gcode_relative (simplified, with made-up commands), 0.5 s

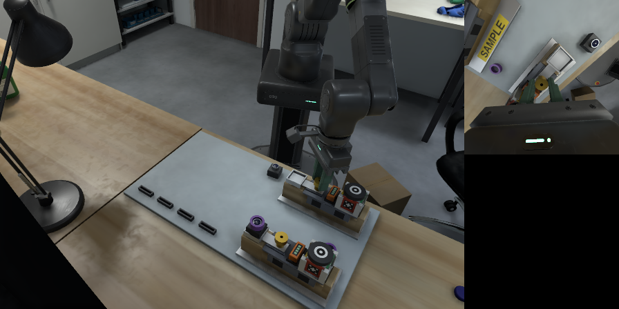R 594 92 854, 0 -1 -100, -91 -41 1, 26. Base. Camera 1187 1 1425, -74 -15 -66, -22 98 2

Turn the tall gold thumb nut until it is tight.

G91 G1 X0.3 Y0.1 Z-0.2 A0.0 B-0.1 C-35.9 S23.6
